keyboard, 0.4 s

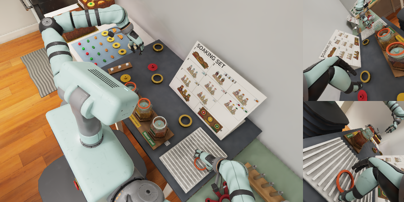R 246 858 222, 5 100 3, -58 0 81, 66, tips 13 0 104, 20 78 106, 5 79 105. L -59 693 738, 0 100 0, -91 0 41, 11, tips 12 -23 104, 12 -56 106, 6 -36 62. Base. Camera 1745, 2 84 54, 100 -2 0

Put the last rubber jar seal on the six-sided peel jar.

R> a3 f9 w2 L> x1
